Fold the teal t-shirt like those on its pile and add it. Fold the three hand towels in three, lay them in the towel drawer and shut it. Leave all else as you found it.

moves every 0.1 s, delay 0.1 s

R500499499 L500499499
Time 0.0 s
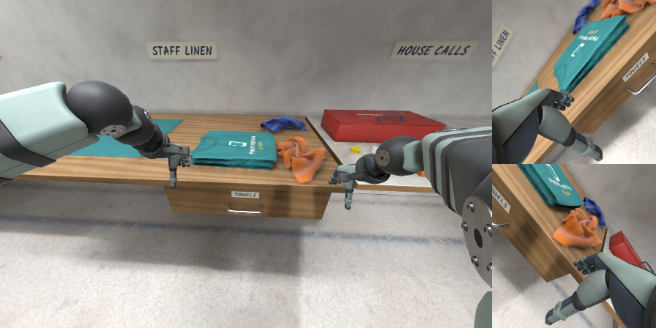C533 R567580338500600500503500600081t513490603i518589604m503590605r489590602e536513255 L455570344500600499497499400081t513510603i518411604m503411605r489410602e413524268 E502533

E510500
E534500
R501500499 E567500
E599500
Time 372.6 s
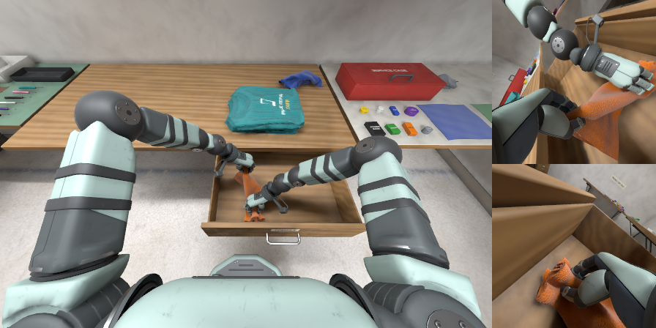C555 R510677311499597478400499500014t513525603i518550606m503553604r490552601e574574307 L500647343499600507400500491006t514466603i517447605m504448605r489452602e444546305 E500555

R508494497t503528488m500492497e507495498 L507497505
R510490497e511494497 L509496506
R509487497t502529488m501492497e511491496 L509496506
R507486497i494482492e509488497 L508496506
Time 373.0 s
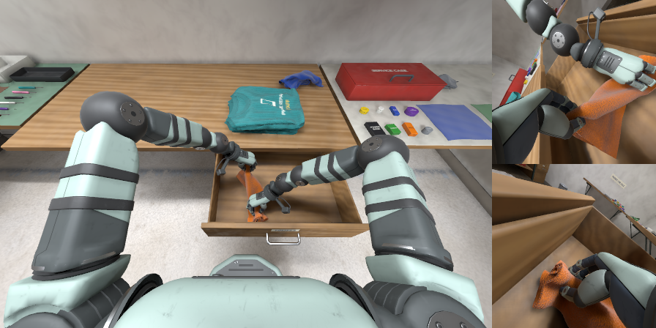C555 R513674310500597477400500500013t514525604i522548606m503551605r490551601e577572306 L502647345499600507400500491006t514466603i517447605m504448605r489452602e446547305 E500555

R507485497 L508496507
R507486498t502530488i494481492 L508496506
R508486498m500491497 L509497506
R513486499t502530487i495479491 L514497506
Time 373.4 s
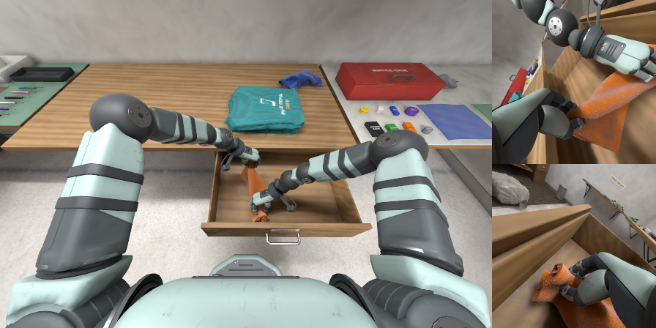C555 R516668309500597477400500500012t514525604i520549606m504551605r490551601e582565304 L506645348499600507400500491006t514466603i517447605m504448605r489452602e449548306 E500555

R520488499m500490496 L521497504501501500500
R524488499i497478491 L525497504502501500500
R524487499 L526497504502501500500
R524488499t503531486 L525497504
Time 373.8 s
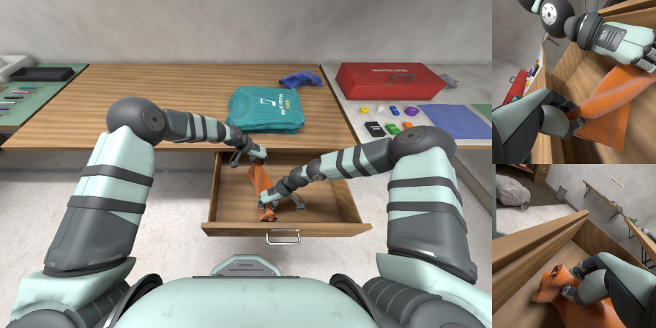C555 R525662309500597477400500500012t512525604i518549607m503551605r489551601e589560300 L515644351499600508400500492006t514466603i517447605m504448605r489452602e456551306 E500555

R523488499i499478490m501490496 L524497504501501500500
R523488499 L524497504502501500500
R524488499i499478490 L524497503502501500500
R524488499 L525496503502501500500
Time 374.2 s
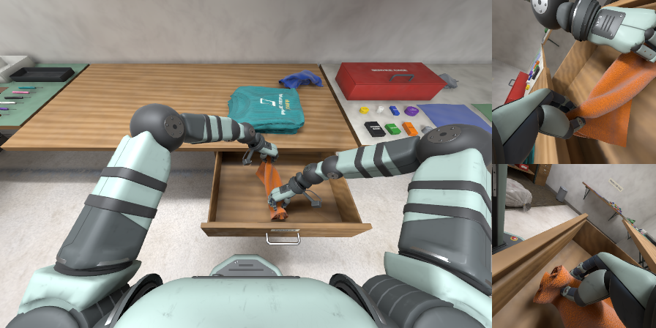C555 R534658309500597477400500501012t512525604i517548607m504550605r489551601e594556296 L525643353499600510400500493006t514466603i517447605m504448605r489452602e462554306 E500555

R522489499 L524497504
R514492500t504532486 L515498502
hold
hold
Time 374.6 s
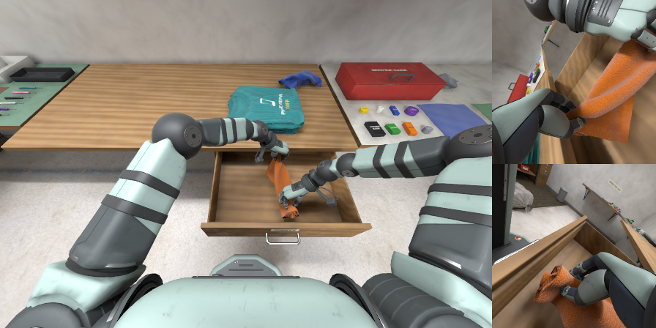C555 R542654309499597477400500501012t512525605i518548607m504550605r489551601e598552291 L534643355499599511400500494006t514466603i517447605m504448605r489452602e468558305 E500555

hold
Rm500490496 L499499499501500500500
hold
Ri497478490
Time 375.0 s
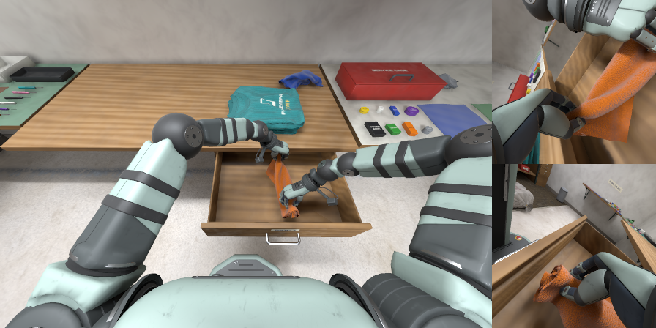C555 R543654309500597477400500500012t512525605i518548607m504550605r489551601e599552291 L534642355499599512400500494006t514466603i517447605m504448605r489452602e469557305 E500555

hold
hold
hold
hold
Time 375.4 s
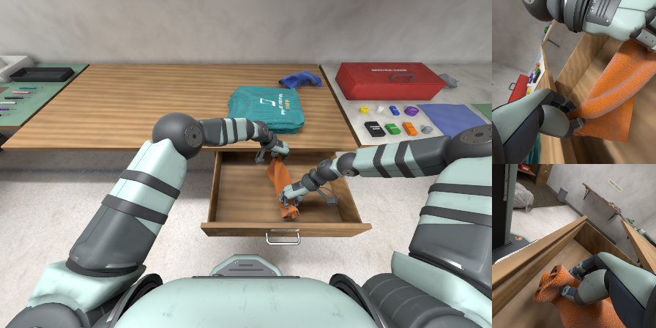C555 R543654309500597477400500500012t513525605i520548607m504550606r489551601e598552291 L534642355499599512400500494006t514466603i517447605m504448605r489452602e469557305 E500555

hold
hold
hold
hold
